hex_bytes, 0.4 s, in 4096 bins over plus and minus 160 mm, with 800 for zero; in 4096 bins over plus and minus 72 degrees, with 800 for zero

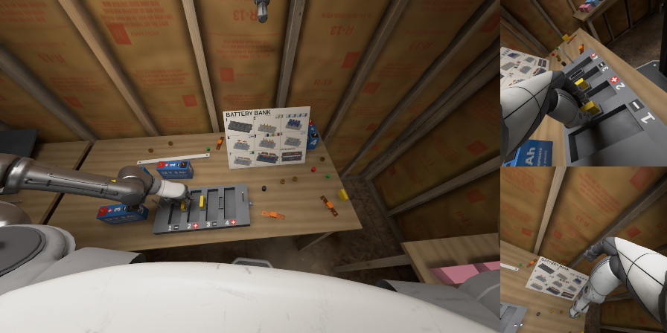R 20 83 434, 0 100 0, 9 0 100, 104, tips 9 -10 133, 26 112 135, 7 113 135, -11 43 75. L -290 693 283, 0 100 0, -99 0 -12, 9, tips 16 -37 135, 26 -62 136, 8 -63 136, -12 -47 60. Base. Head 5 55. Camera 760, 0 82 57, 100 0 0

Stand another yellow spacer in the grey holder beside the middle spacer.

800800800800800800000800800800800800800800800800800800800800800800800800800E8F7E791586182477083380B77E83A800800800800800800800800
